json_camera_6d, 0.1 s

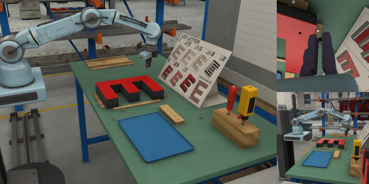R 58 -153 1531, -9 87 48, 59 -34 73, 8. Base. Camera 622, 1 -91 -42
{"arm": {"position": [0.058, -0.153, 1.531], "rotation": [-0.801, -0.352, 0.484, 0.591, -0.340, 0.731], "gripper": 0.008}, "base": [0.000, 0.000, 0.000]}

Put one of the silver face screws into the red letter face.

{"arm": {"position": [0.021, -0.148, 1.514], "rotation": [-0.918, -0.371, 0.138, 0.293, -0.402, 0.868], "gripper": 0.005}, "base": [0.000, 0.000, 0.000]}
